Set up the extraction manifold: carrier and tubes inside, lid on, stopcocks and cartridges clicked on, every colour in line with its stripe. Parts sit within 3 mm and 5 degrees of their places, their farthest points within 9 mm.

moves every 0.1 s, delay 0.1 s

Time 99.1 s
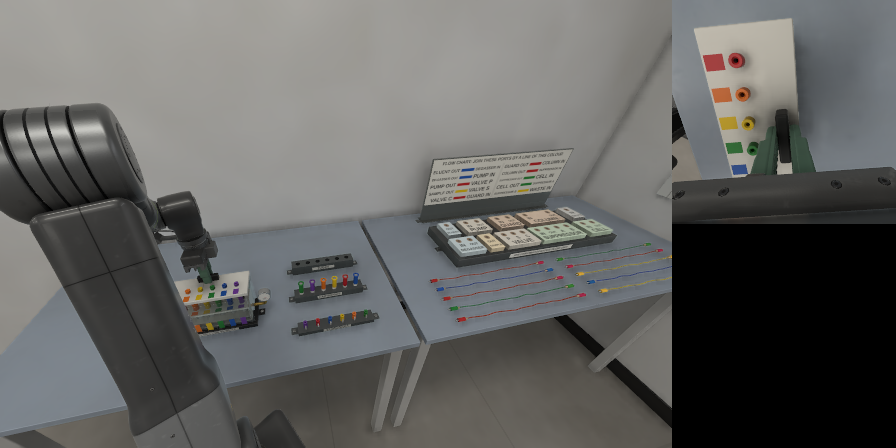C534 R409640380500600500478500598012e436527311

R501504499
R501504499
R500504499
R500504499
hold
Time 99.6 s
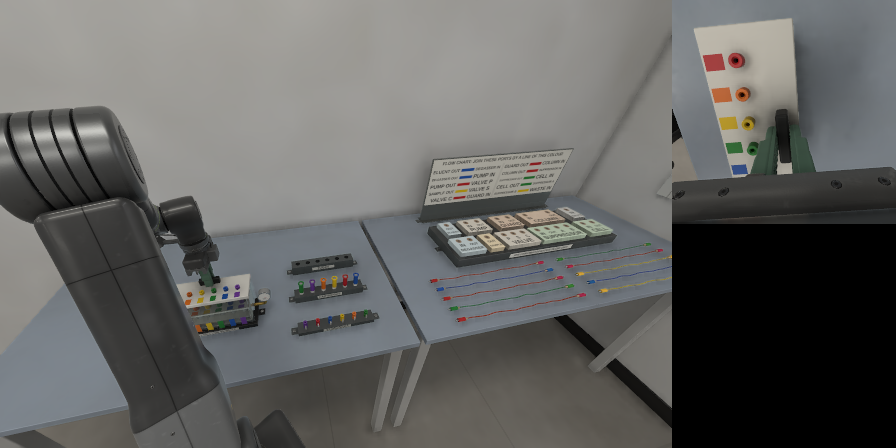C534 R409643380500600500478500598012e435527312

hold
R500501499
R500500499500500500510
R500499499
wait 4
R501490499
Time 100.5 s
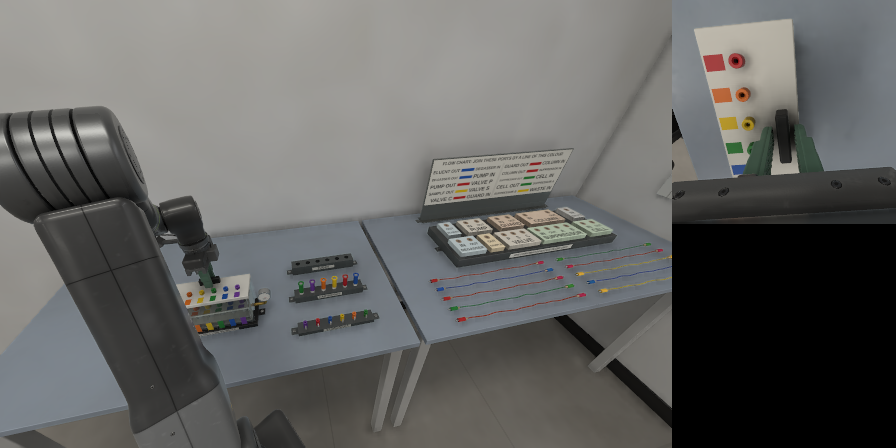C534 R409643380500600500478500598022e435527312

R501481499
R502477499
R504481498500498500500
R513488497500492500500
R525494495500486500500
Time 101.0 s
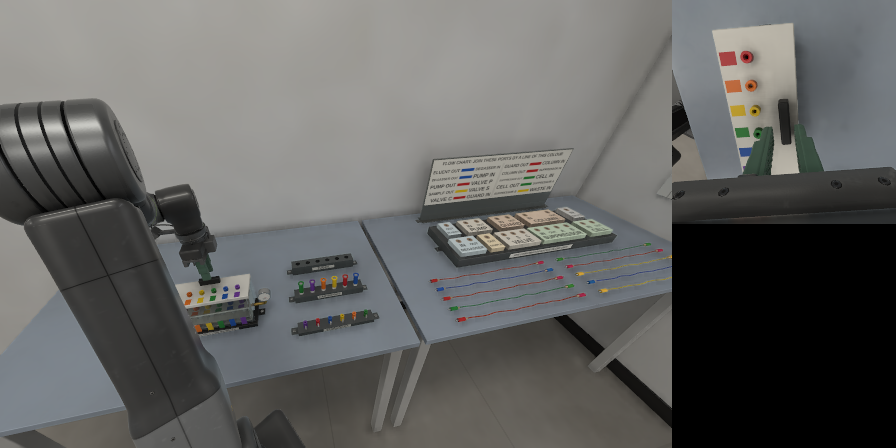C534 R411634380500600500476500597022e438525308

R539499492500478500500
R549502491500472500500
R553504490500470500500
R554506490500469500500
R553508490500469500500
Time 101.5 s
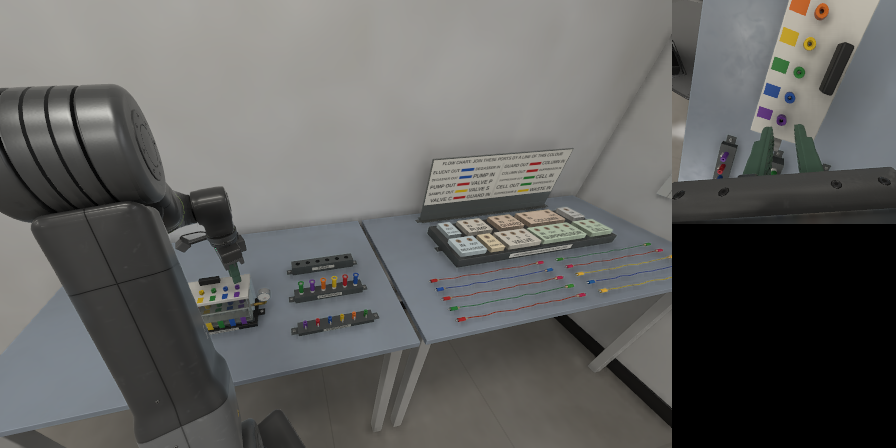C534 R433635376500600500436500577022e447522304

R552510490501469499500
R552512490501470499500
R552514491500470499500
R551517491500470499500
R549520491500471499500
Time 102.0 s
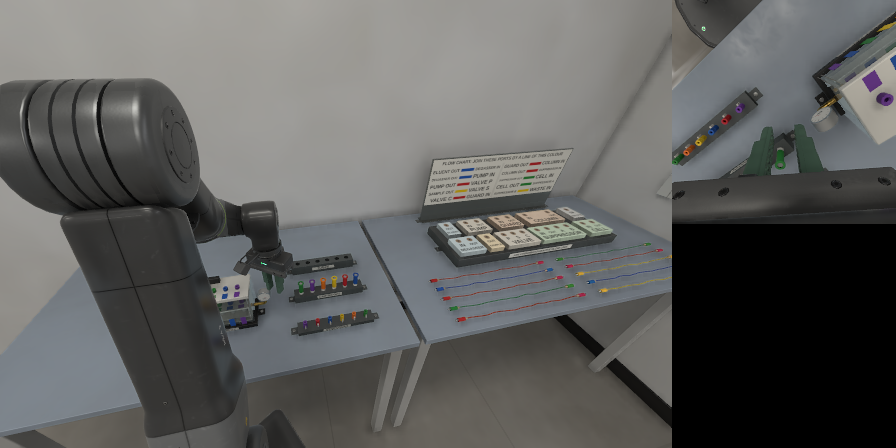C534 R461642372500600500405499531022e456521303

R547524491500472500500
R544528492500474500500
R537533494500478499500
R529537495500482499500
R517532496500489499500
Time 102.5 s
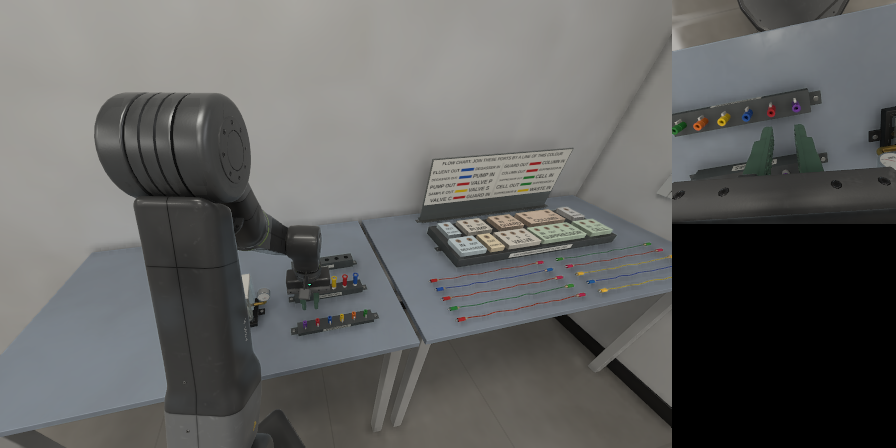C534 R484657368499600500401499486022e464524313

R507523498
R501512499500499499500
hold
hold
hold
hold
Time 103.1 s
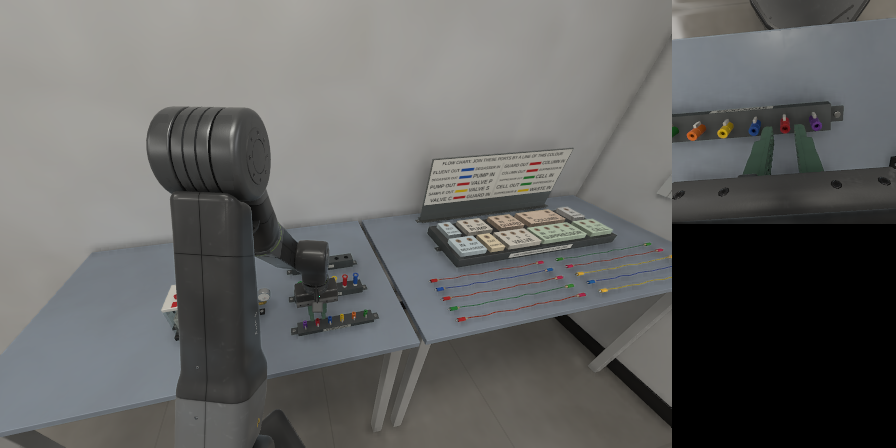C534 R487665367500600500402500479022e467528322

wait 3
R498506499
R498512499
R499514499
R500512499
R500507499
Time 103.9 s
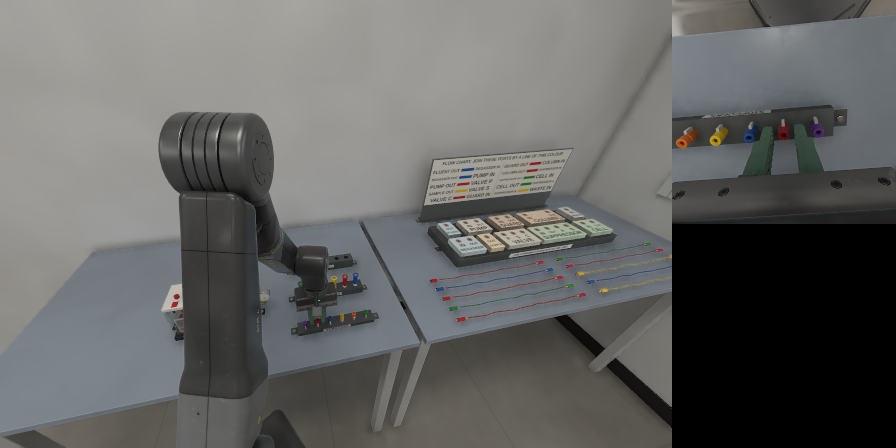C534 R487670367500600500402500479022e467530326

hold
hold
R499499499501500500478
hold
hold
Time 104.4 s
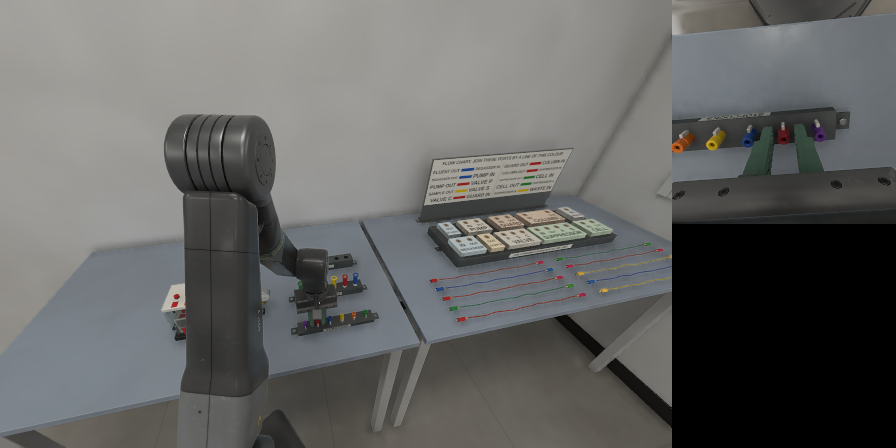C534 R487671367500600500402500479022e467531327

hold
hold
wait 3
R500490500
R498478500
R492464499
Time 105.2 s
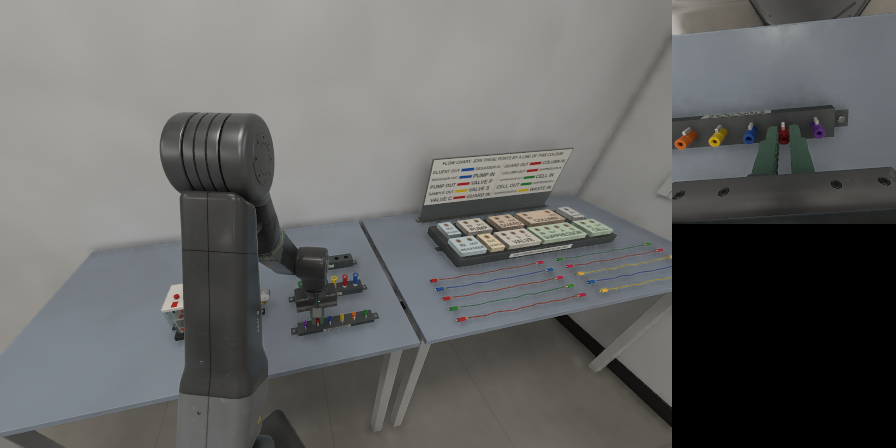C534 R487669367500600500402500479011e467531326

R485456499
R474455499
R464459499
R457465499
R453470499
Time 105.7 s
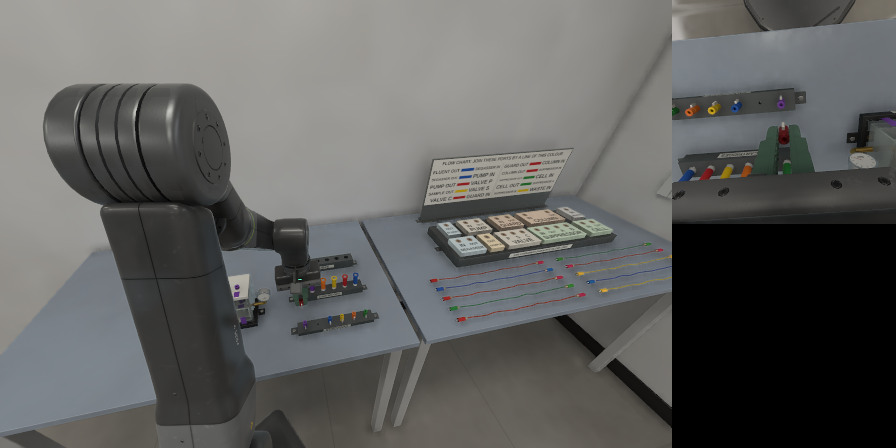C534 R474647367500600501402500479011e461522307

R449475500
R447479500
R446483500
R446486499
R445488499
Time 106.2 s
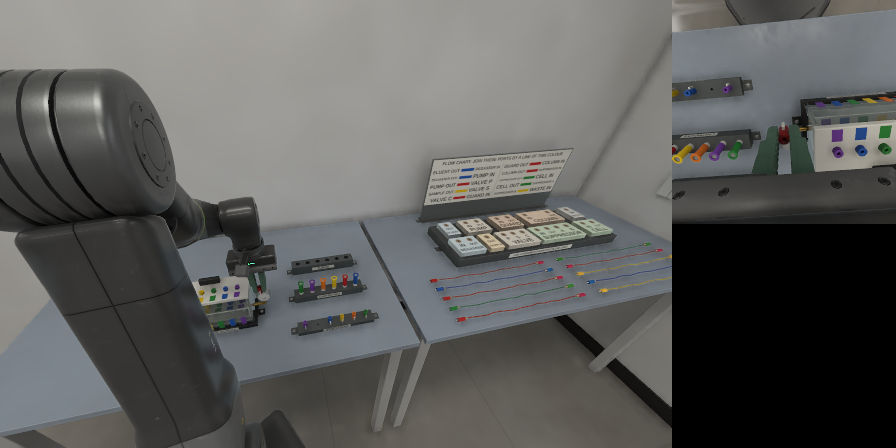C534 R447635367501600501402501479011e455519296

R444490500
R444493500
R444495500
R444498500
R444500501
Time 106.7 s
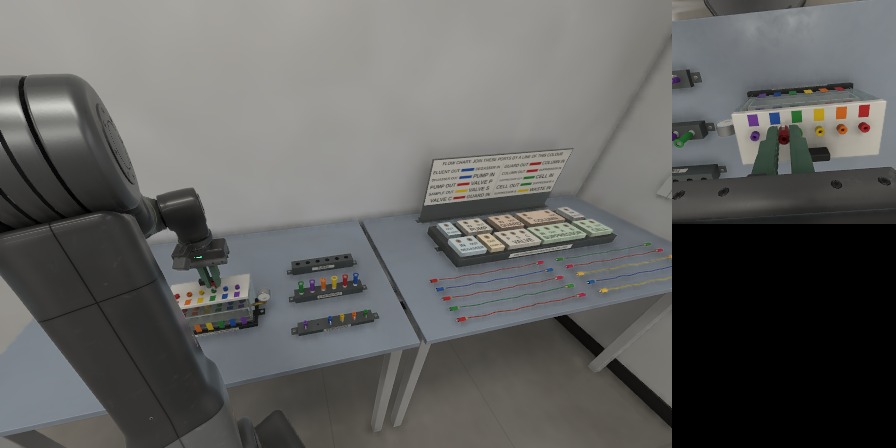C534 R418631367500600501402501479011e447520295

R445503500
R449507500
R463510500
R478511500
R491507500
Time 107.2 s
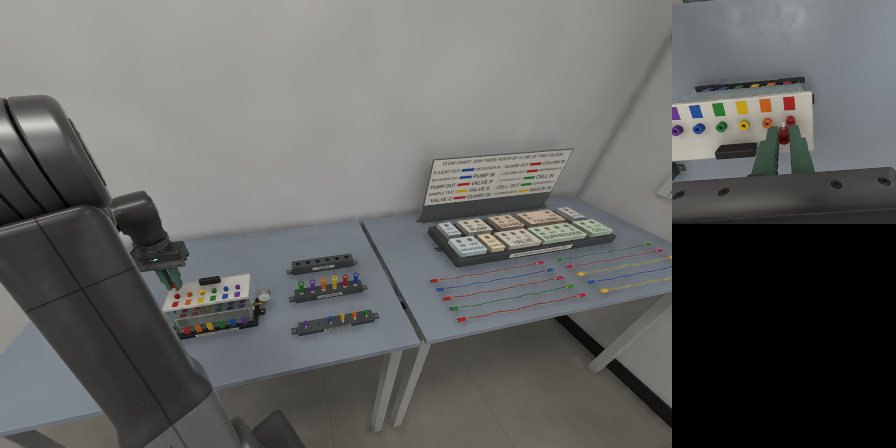C534 R393634367500600500402501479011e435524301

hold
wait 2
R501500499
hold
R502500499
hold
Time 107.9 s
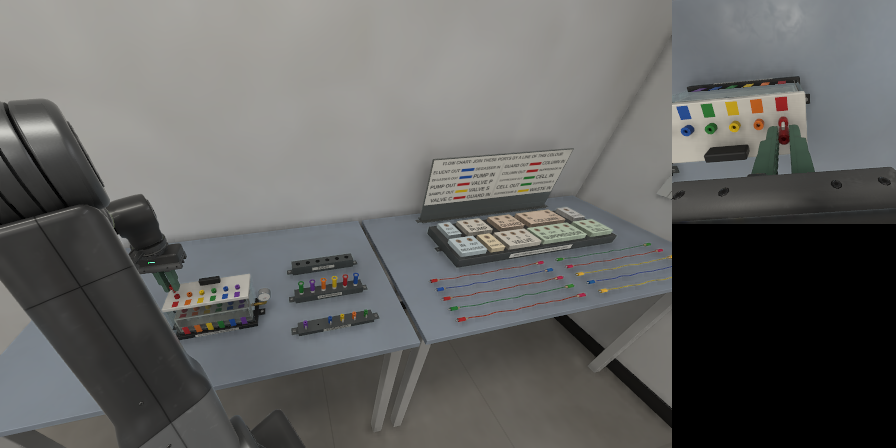C534 R392635367500600500402500479011e433525302

hold
hold
R501502499
R501504499500499500500
R501505499
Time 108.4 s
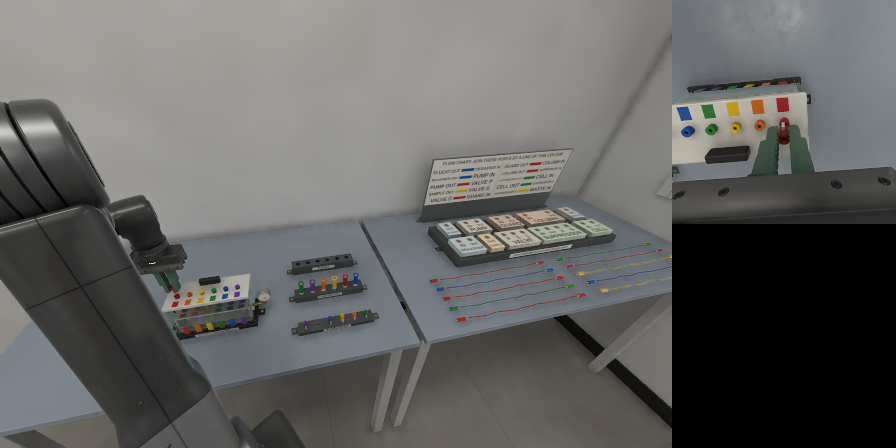C534 R392636367500600500402500479011e433525302

R501505500
R500505500
R500505499
R501506499
R501507499
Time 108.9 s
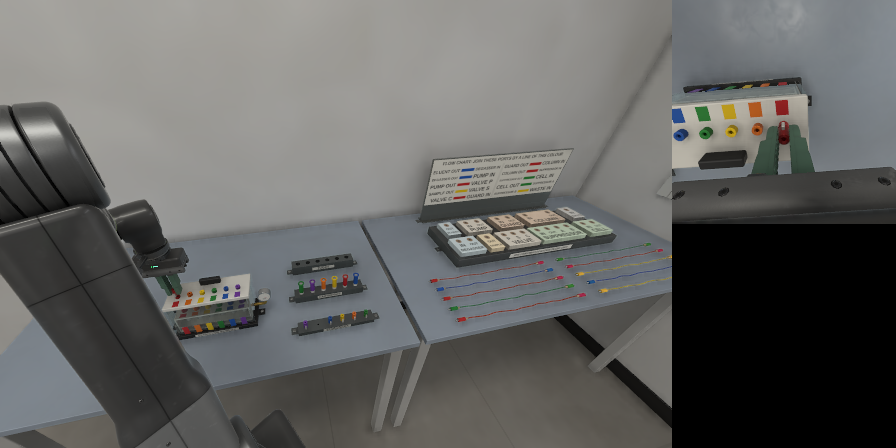C534 R392639367500600500402500478011e432525304

R501510499
R501513499
hold
R501513499
R501513499
hold
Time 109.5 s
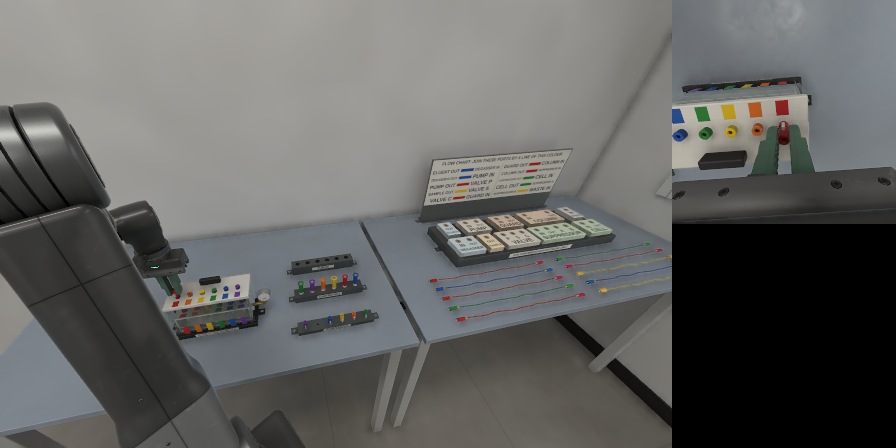C533 R392639368499600501402500478011e431525304

hold
R501515499
R501516499
R501516499
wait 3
R501509498
R501505498
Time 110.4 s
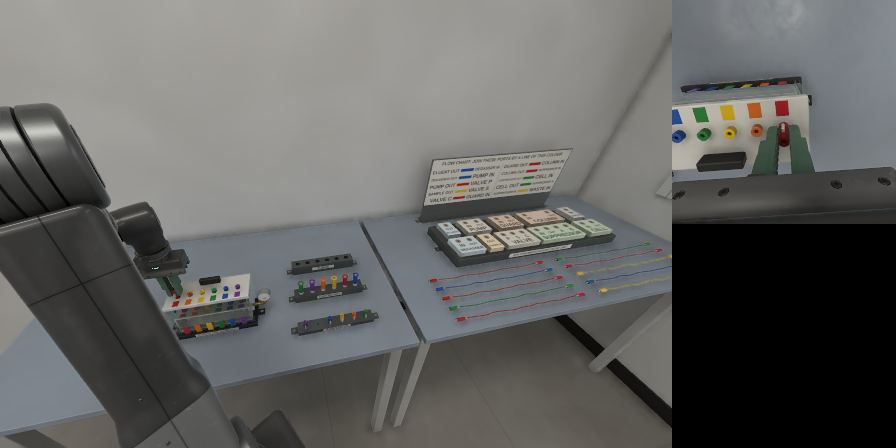C533 R392640368499600501402500478011e431526305

R501503498
R501502499499500500511
hold
hold
hold
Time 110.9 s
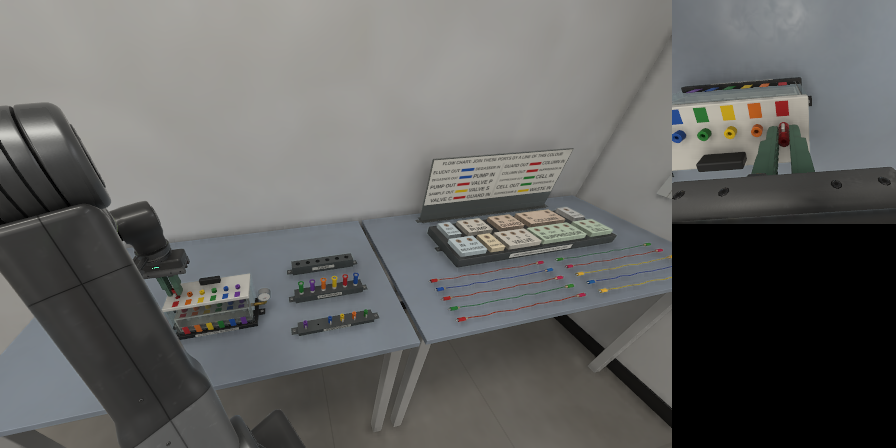C534 R392640367499600500402500478012e431526304

hold
hold
R501492499
R501484499
R501481499500501500500
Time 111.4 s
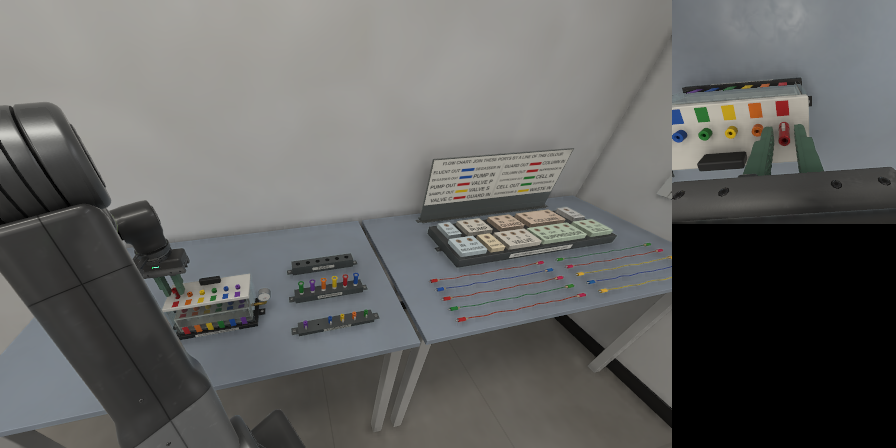C534 R392638367500600500402500478022e432525304

R500484499
R500490499
hold
hold
R501500499500500500478
hold
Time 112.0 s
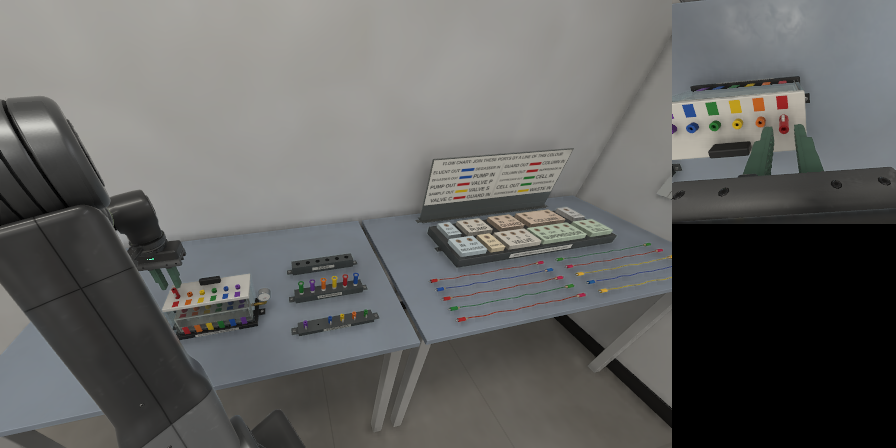C534 R392633367500600500402500479022e434524301

hold
hold
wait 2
R500501499
R500503499
R501505500
